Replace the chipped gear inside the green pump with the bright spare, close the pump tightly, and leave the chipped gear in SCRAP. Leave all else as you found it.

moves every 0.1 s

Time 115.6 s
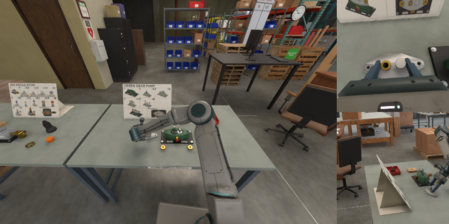C537 R457660389498575566600501502067e535572339

hold
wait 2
R501492499e505498499
R503482499
R507468498
R510459496e514475484
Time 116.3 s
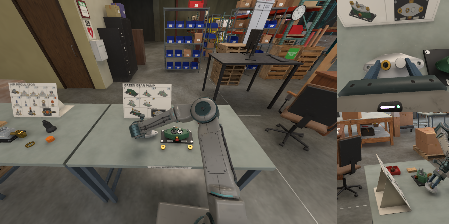C537 R459651389498576565600501502067e537568337

R517455493e520473481
R525458491500501499500e525471477
R532462489e528470474
R536466487501501500500e531471471
R542472487501501500500e533473468
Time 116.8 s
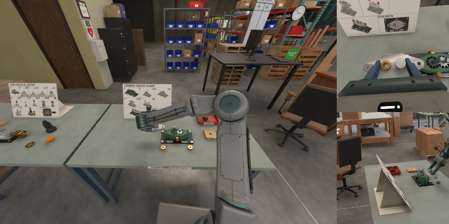C537 R473631384498575566600501501067e551554325

R545478486e534476465
R547484485500501499500e534479464
R548488485e533483463
R550493486500501499500e533486464
R550498488e533491466
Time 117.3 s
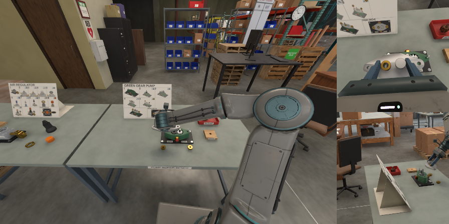C537 R498624377500575567600500500067e569543306

R547504491500502500500e530496472
R542509494e525500479
R529512499501501499500e516503491
R516512503
R506508503
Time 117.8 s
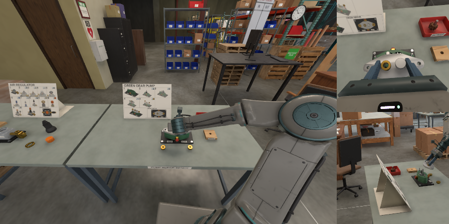C537 R514629376501574567600500498067e580543298

hold
hold
hold
R501499507
R501500514500500501500
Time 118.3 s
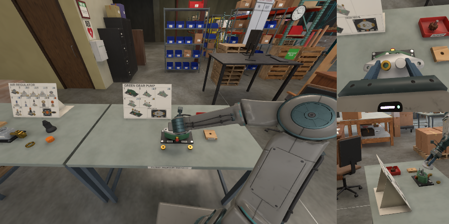C537 R514629378502574567600500498067e580544299

R501501521
R502502525500500501500
R502501522500500501500
R501500516
R500499507
